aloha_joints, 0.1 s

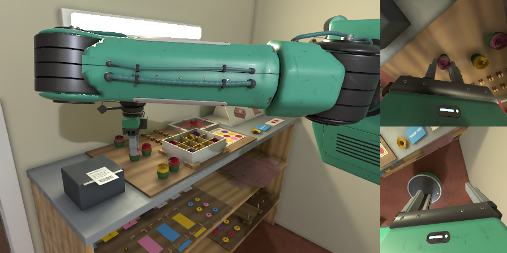R joints 145 79 -126 124 -72 100 -137, 412 -406 1074, 0 0 -100, 0 -100 0, 110. L joints 93 60 -107 98 -90 75 -84, 586 382 850, 0 -1 -100, 85 -52 0, 33. Torso joints 586. Base. Camera -106 654 1195, 77 -55 -33, -57 -82 4
[1.621, 1.048, -1.863, 1.707, -1.575, 1.314, -1.467, 0.30, 2.537, 1.385, -2.207, 2.166, -1.260, 1.745, -2.388, 1.00, 0.586, 0.000, 0.000, 0.000]

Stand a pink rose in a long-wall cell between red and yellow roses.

[1.639, 1.053, -1.852, 1.717, -1.565, 1.340, -1.465, 0.29, 2.537, 1.386, -2.207, 2.166, -1.260, 1.745, -2.388, 1.00, 0.586, 0.000, 0.000, 0.000]
